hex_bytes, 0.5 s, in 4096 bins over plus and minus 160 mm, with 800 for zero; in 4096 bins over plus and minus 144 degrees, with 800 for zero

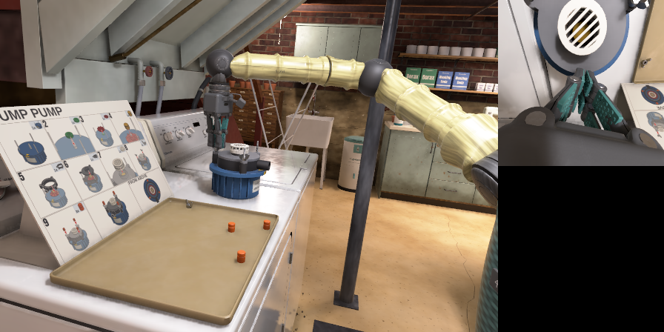R -86 191 1049, 0 100 0, -56 0 -83, 3. Camera 342, 2 24 97, 100 -7 0

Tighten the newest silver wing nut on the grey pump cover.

8018028027FE800B1BFFF
